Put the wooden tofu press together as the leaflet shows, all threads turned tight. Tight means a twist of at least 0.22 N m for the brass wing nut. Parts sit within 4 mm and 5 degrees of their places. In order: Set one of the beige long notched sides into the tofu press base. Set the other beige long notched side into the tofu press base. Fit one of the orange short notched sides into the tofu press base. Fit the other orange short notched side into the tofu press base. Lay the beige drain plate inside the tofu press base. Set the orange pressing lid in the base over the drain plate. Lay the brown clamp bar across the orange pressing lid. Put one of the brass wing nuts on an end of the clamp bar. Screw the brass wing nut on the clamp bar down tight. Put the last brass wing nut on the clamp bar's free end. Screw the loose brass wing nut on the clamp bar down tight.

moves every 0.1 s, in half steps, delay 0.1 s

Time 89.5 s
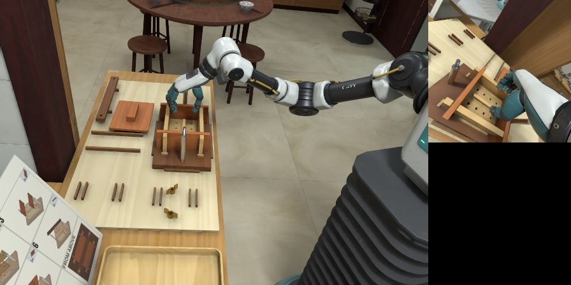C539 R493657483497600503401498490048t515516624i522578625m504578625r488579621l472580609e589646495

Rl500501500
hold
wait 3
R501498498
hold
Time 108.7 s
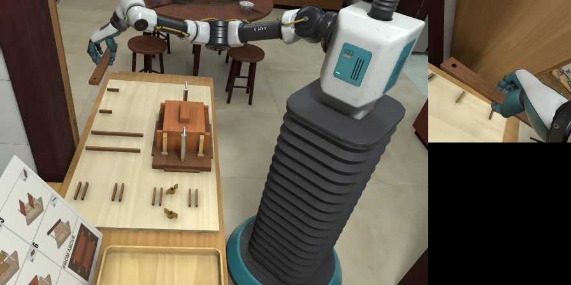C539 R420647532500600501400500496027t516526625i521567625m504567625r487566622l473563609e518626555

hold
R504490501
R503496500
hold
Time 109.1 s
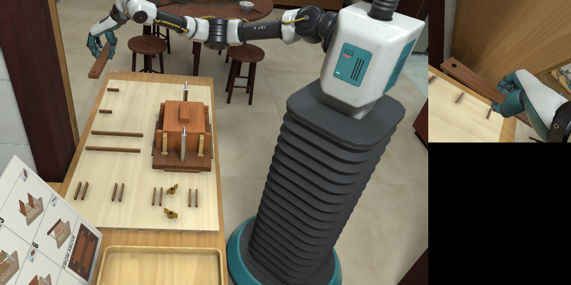C539 R420645532500600501400500496027t516526625i521567625m504567625r487566622l473563609e517625554

hold
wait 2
R506496500
R506496502
hold
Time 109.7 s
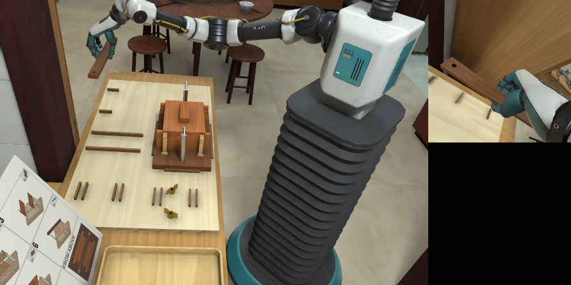C539 R420645532501600501400501496027t516526625i521567625m504567625r487566622l473563609e517625554

R504494501
Rt498507499m501499500r500498499
hold
hold
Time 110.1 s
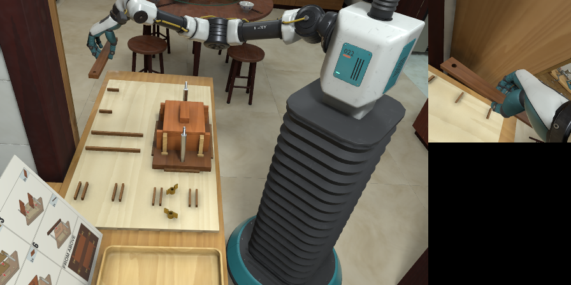C539 R420645532500600501400501496027t515525625i521567625m504567626r487566622l473563609e517625555

B501504497
B502512491
B504523484
B507532478
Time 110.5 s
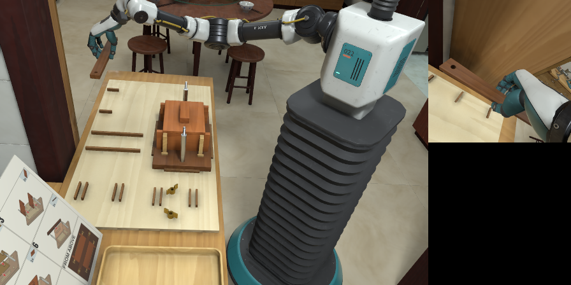C539 R421645534501600500400501497027t515525625i521567625m505567626r487566622l473563609e519625554

Rt500507498r500499500 B509541472
B511549466
B512556460
B514562456
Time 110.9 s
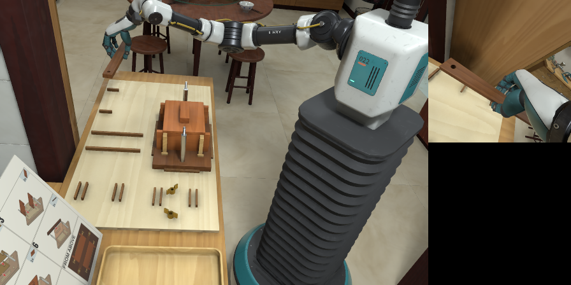C539 R435644535500600501400500504027t515526625i521567625m505567626r487567622l473563609e533625549

B516566453
B517569451
B517571450
B517571450
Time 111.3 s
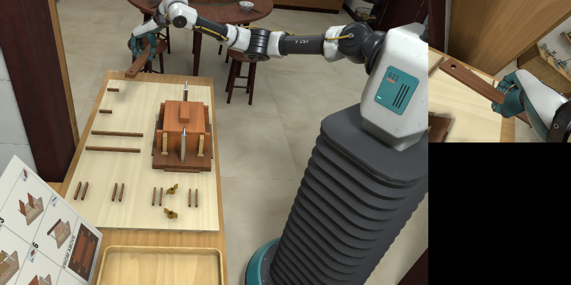C539 R456644537501600500402500518027t515526624i521567625m505567626r487567622l473563609e556625537

B517570450
B516568451
Rt501507499m499498499r500498499 B515563455
B514559458
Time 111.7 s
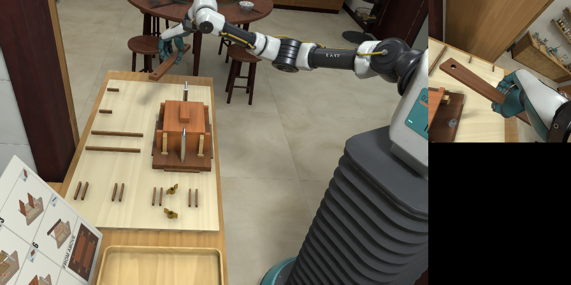C539 R480644535501600501405500531027t515526624i521567625m505567626r487567622l473563609e578625521

B512554462
B510546467
B508538473
B506529479
